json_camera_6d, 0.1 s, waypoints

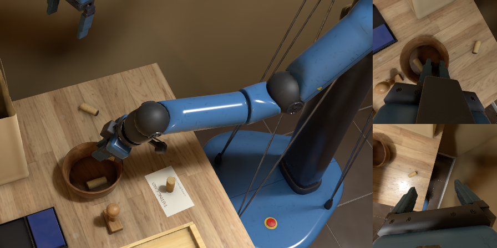R -294 -255 1532, -30 65 70, -75 -61 24, 94. L -205 64 1493, -59 33 74, 29 -77 57, 20. Camera 1359, 10 -58 -81
{"right": {"position": [-0.294, -0.255, 1.532], "rotation": [-0.584, 0.454, -0.673, -0.754, -0.611, 0.241], "gripper": 0.094}, "left": {"position": [-0.205, 0.064, 1.493], "rotation": [-0.757, -0.551, -0.353, 0.290, -0.766, 0.573], "gripper": 0.020}}

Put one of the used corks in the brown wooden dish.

{"right": {"position": [-0.294, -0.256, 1.532], "rotation": [-0.583, 0.454, -0.673, -0.754, -0.611, 0.241], "gripper": 0.094}, "left": {"position": [-0.206, 0.067, 1.495], "rotation": [-0.756, -0.551, -0.352, 0.288, -0.764, 0.577], "gripper": 0.001}}
